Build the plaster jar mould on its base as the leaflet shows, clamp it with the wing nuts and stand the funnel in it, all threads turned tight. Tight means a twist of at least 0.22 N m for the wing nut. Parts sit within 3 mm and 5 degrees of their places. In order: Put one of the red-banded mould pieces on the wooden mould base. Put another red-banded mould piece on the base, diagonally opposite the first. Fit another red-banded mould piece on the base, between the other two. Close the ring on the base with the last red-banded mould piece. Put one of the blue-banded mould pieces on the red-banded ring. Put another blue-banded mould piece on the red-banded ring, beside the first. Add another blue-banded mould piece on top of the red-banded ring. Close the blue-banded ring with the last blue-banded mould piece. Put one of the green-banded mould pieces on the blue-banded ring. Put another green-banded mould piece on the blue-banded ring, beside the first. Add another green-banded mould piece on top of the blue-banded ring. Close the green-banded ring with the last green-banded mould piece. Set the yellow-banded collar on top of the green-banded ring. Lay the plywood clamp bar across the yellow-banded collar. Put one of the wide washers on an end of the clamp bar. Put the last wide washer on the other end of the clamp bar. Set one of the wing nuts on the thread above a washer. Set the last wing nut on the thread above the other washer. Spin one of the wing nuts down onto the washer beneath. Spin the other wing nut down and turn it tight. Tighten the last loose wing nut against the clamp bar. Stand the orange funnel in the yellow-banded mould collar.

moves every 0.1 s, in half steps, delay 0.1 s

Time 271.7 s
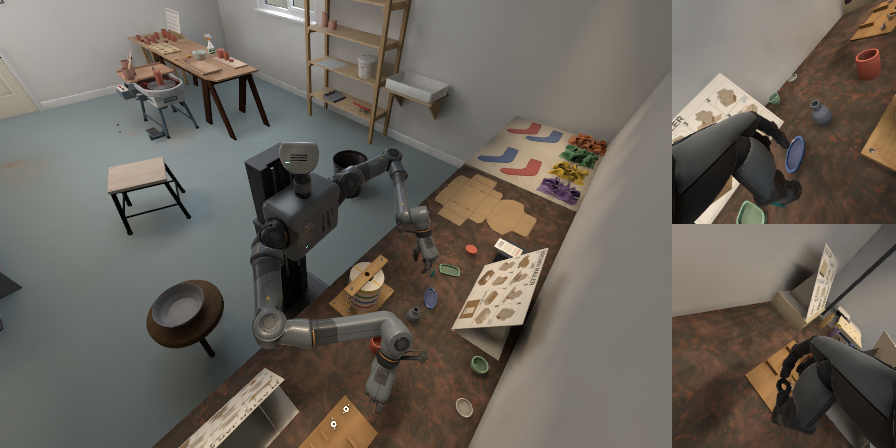C546 R540738307500600500462500408008t517528608i525562609m506544566r487541559e458691334 L597740427500600500456500590031t517486623i526422625m506456575r487460566e570683538

R569468611502428500500e516490502
R561468617502426500500e514488502
R551468621502426498500e510484500
R539466624502428498500
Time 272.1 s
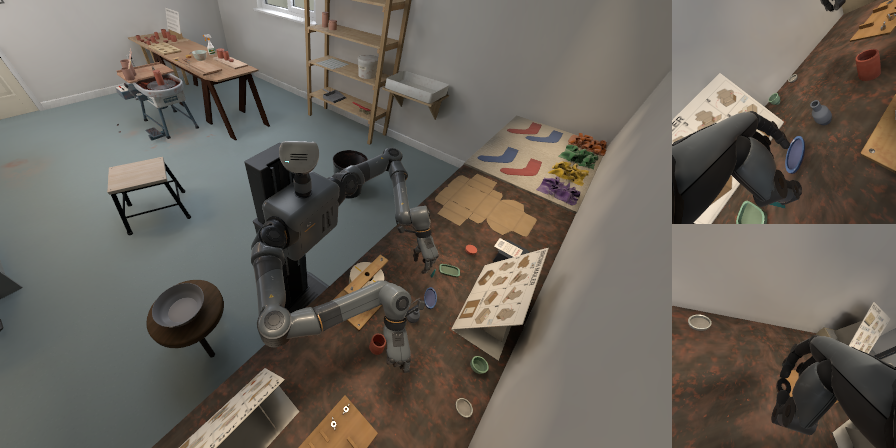C546 R555730332499600501517501401008t517528608i525562609m506544566r487541559e461689335 L597740427500600500456500590031t517486623i526422625m506456575r487460566e570683538

R529466628502430500500
R519464630502432500500
R509470630502436500500
R499470632502438500500e518486504
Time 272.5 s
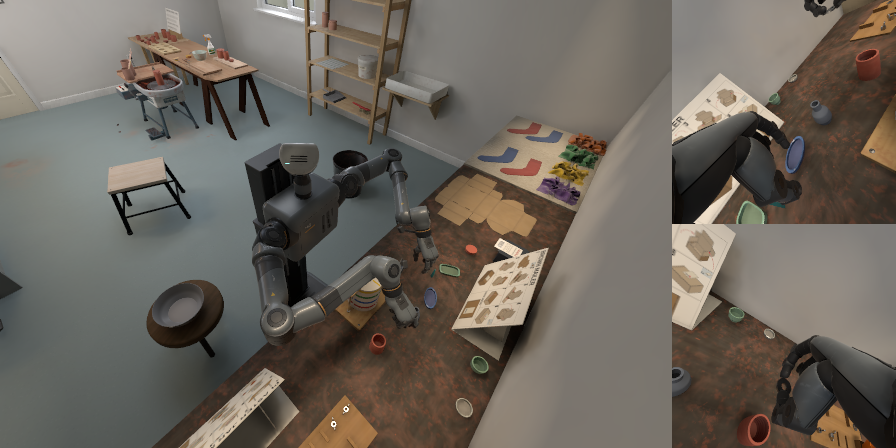C546 R560723360499600500564501423008t517528608i525562609m506544566r487541559e464687335 L597740427500600500456500590031t517486623i526422625m506456575r487460566e569684538

R491470632502442500500
R483470630502448500500
R479474628502452500500
R481478620502460500500
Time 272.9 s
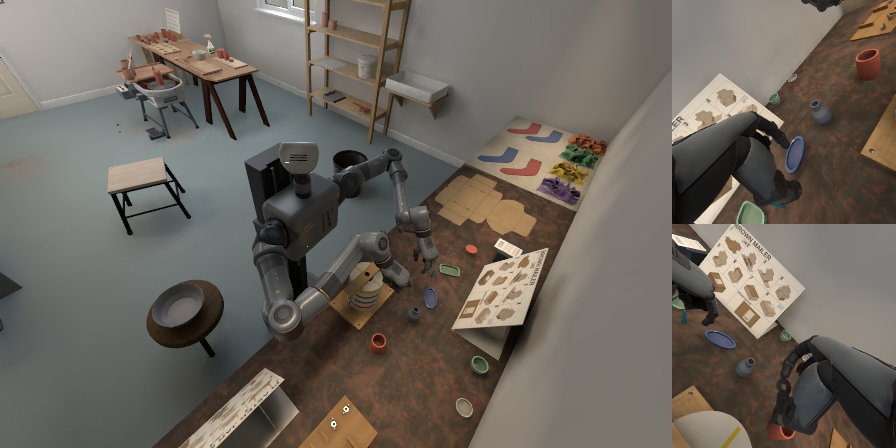C546 R557716389499600500590501457008t517528608i525562609m506544566r487541559e469685337 L597740427500600500456500590031t517486623i526422625m506456575r487460566e570683538

R483484608502472500500
R485490598502484502500
R485498586
R487512568500498500500e546496527
